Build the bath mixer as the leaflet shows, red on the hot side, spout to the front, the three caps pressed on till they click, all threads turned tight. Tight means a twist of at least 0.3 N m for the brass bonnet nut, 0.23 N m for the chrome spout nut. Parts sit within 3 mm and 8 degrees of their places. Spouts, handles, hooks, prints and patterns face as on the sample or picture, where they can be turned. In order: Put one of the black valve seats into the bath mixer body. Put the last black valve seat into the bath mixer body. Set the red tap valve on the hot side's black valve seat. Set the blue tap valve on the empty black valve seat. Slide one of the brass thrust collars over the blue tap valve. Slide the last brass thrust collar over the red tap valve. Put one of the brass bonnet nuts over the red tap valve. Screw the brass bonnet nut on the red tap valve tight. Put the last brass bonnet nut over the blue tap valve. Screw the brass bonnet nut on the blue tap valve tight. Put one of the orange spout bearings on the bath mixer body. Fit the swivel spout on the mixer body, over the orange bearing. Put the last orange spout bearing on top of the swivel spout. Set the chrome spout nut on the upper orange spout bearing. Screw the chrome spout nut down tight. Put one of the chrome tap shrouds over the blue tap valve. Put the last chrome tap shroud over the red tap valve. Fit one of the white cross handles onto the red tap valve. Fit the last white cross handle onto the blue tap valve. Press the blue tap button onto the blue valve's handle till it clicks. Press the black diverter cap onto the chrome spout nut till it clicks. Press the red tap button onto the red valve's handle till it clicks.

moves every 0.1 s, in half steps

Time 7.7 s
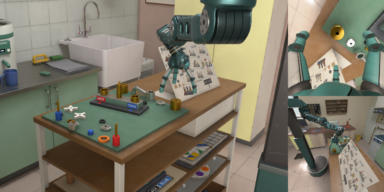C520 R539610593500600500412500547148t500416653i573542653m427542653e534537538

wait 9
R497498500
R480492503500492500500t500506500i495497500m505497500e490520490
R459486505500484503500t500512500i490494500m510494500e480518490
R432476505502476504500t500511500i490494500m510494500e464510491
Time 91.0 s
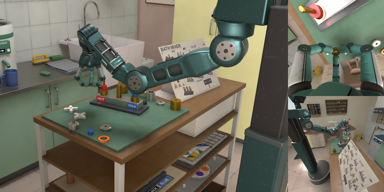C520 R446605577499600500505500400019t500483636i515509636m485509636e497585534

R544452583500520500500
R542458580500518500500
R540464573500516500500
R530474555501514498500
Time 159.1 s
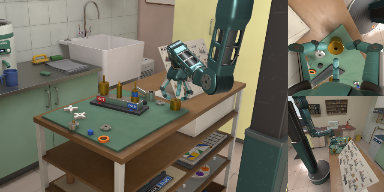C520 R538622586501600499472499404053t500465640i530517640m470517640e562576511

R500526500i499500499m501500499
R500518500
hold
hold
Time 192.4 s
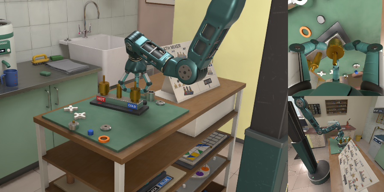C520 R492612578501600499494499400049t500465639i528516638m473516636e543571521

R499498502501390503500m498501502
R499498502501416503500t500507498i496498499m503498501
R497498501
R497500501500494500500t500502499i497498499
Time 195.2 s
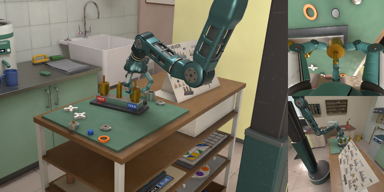C520 R492612579500600500554500416049t500467638i529516638m471517638e548572520

R499500502500492500500t500505498
R500502500500504500500t500497501i502501500m504498500
R501500498500526500500t500498501i496498498m503498499
R501500498500564500500t500503499i491495495m508496496
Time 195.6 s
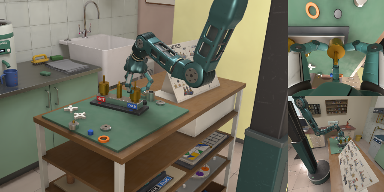C520 R492612579500600500552500414045t500468638i527516637m475514637e548572520

R500500500500592500500t500509496i486492492m512493492
R497500501500602500500t500510495m513493492
R499500502500604500500i489493494
R499498502500604500500
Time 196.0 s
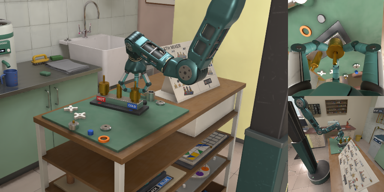C520 R492612578500600500485500401041t500469637i524514635m476514636e541570522

R499498502500604500500
R500500500500604500500m511493493
R502498501500582500500t500505498i494496497m506496497
R504498499500546500500t500500501i499500500m501500500
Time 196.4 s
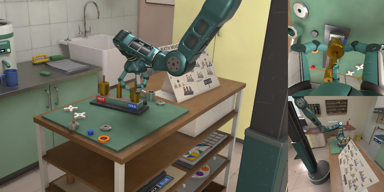C520 R492612579500600500425500434041t500469637i524514635m476514636e531564528

R504500499500494500500t500499500i501500500m499500500
R503500499500440500500t500498500i501501500m499501500
R503500497500404500500t500498500i502501500
R503500499500390500500t500497501i502501501m498501499
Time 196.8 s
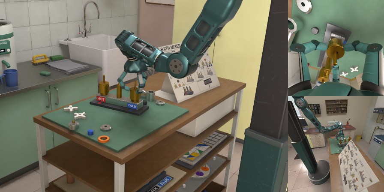C520 R492612578500600500448500415046t500467638i526515636m474515636e535567525

R502500501500390500500i502501502m498501500
R500500500499392502500m498501501
R500500500499392502500m498501502
R500500500501392503500t500501500i501501501
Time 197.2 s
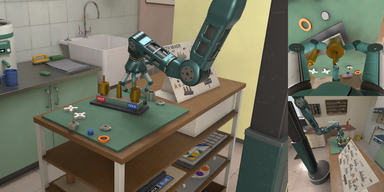C520 R492612578501600499524499403050t500465639i528516638m472516637e545571520

R499498502502418501500t500507498i496498499m504498500
Rm504498499
R497500501500494500500
Rt500498500i499499499m504498499
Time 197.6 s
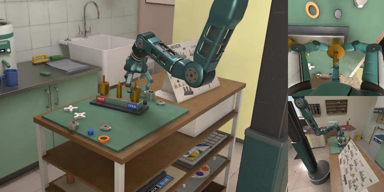C520 R492612579500600500557500418044t500470638i526515637m474515637e548572520

Rt500499500i496498498m503498498
R500500500t500503498i491495495m508496495
Rt500509496i486492492m512493492
R499500502500522500500t500509496i486492492m513493493
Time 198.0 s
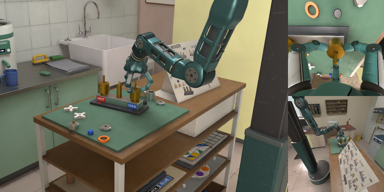C520 R492612578500600500556500417041t500470637i525514636m476514635e548572520

R499500502500562500500
R498500499500592500500
R500500500500602500500
R500500500500604500500
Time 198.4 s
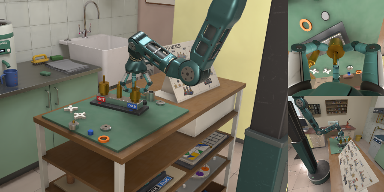C520 R492612578500600499504499400041t500470637i524514636m476514636e543571521

R500500500501604498500
R500500500501604498500
R500500500500604500500
R502500501500582500500t500504499i493496497m507496497
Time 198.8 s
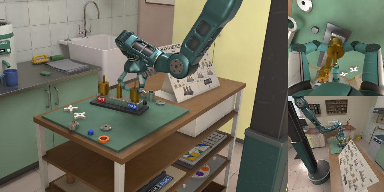C520 R492612579500600500434500425041t500470637i524514636m476514636e533565527

R503500499500544500500t500501500i499500500m501500500
R503500499500494500500t500499500i501500500m499500500
R503500499498440499500t500498500i501501500m499501500
R503500499498404499500t500497500i502501500m499501500
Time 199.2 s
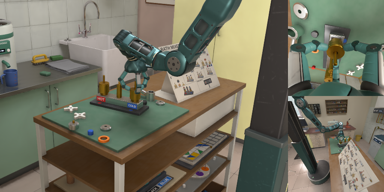C520 R492612579500600500434500425044t500468637i526515637m474515637e533565527

R501500498500394500500t500497501i502501500m498501499
R501500498502392501500t500497502i503502502m498501501
R500500500502392501500i502501501m498501501
R501500503501392503500t500500501i502501501m498501502
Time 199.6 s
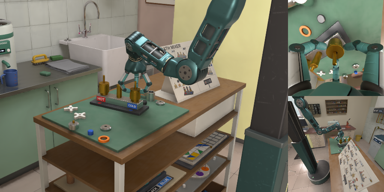C520 R492613578501600499505499400050t500465639i529516638m472516637e543571521

R501500503499392502500t500501500
R499498502502418501500t500507497i496498498m504498499
hold
hold
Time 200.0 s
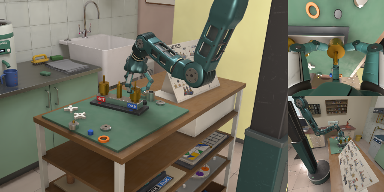C520 R492612579500600500557500418044t500470637i527515637m474515637e548572520

Rt500497501i499500500m504497500
Rt500499500i497498498m504498498
Rt500504498i491495495m508495495
Rt500509496i487492493m512493492
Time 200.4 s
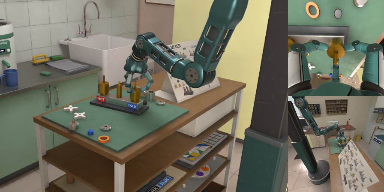C520 R492612578500600500556500417042t500469637i526515636m476514636e548572520

R499500502500518500500t500513494i482490489m517490488
R499500502500548500500t500514493i481489488m519489487
R497502501500570500500i481489488
R500502500500576500500
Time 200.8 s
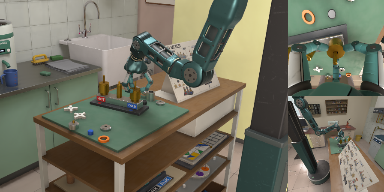C520 R492612579500600500530500405041t500470637i525514635m476514636e546572520

R500500500500576500500
R500500500498578499500
R500502500500578500500
R500500500500578500500
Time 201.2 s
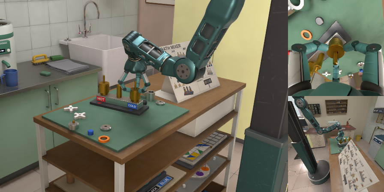C520 R492612579500600500475500403040t500470637i525514635m476514636e539569523

R500500500499578502500
R500502500500578500500
R502500501500560500500
R503500499500530500500
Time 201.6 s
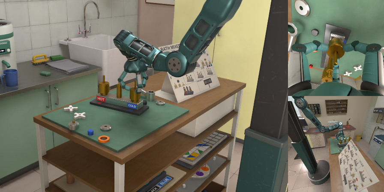C520 R492612579500600500430500429040t500470637i525514635m476514636e532565527

hold
hold
R503500499500500500500t500510495i485492492m515491491
R503500499500496500500t500504499i494497498m506497498
R503500499500462500500t500499500i500500501m499500500
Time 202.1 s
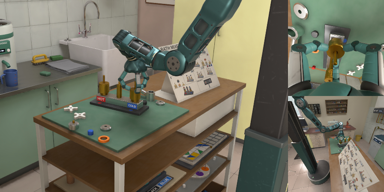C520 R492612579500600500427500431041t500470637i525514635m476514636e532565528

R503502497500422500500t500498500i501501500
R503502497500402500500i502501500m498501500
R503502499499398502500t500498500i502501501m498501500
R500500500499396502500t500497502i503502503m498501501
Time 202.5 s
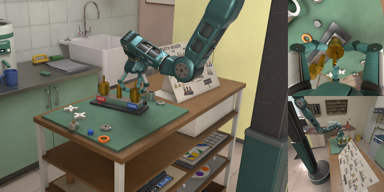C520 R492613578500600499480499402046t500467637i527515636m474515636e540569522

R499500502502396501500t500497502i502501502m498501501
R499498502502398501500
R500498500501406503500t500504498i498499499m503498500
R499498502501442503500t500507497i496498498m504498499
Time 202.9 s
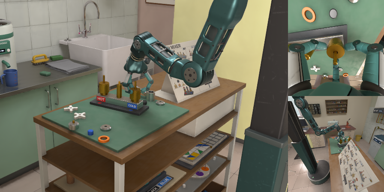C520 R492612578500600500550499413049t500466639i528516638m473516637e547572520

R499500502
R499500502500500500500t500499500i496498499m505497499
R498500499500510500500t500501499i495497497m505497497
R498500499500536500500t500508496i488493493m513493492
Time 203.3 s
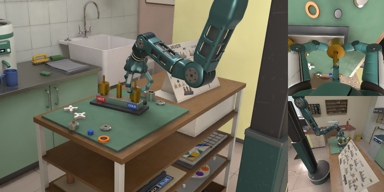C520 R492612578500600500556500417043t500468637i526515637m476514637e548572520

R499500502500562500500t500515493i481489488m519489487
R499500502500574500500t500515493i481489488m519489487
R499500502500578500500
R499500502500578500500
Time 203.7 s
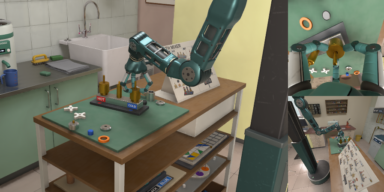C520 R492612578500600500510500400041t500470637i524514636m476514636e544571521

R499500502500578500500
R500500500500578500500
R500500500501578498500
R500500500501578498500
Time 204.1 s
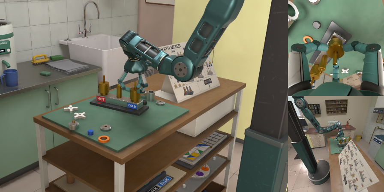C520 R492612579500600500456500410040t500470637i524514636m476514636e536568524

R500502500500574500500
R500502500498548499500
R502504501498520499500
hold
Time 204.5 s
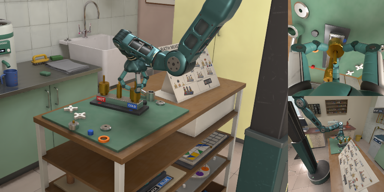C520 R492612579500600500429501430041t500470637i524514636m476514636e532565528

hold
R502506501498506499500t500519489i477486483m524486482
R502506501498508499500t500520488i476485481m525485480
R502506501499514502500m525485480
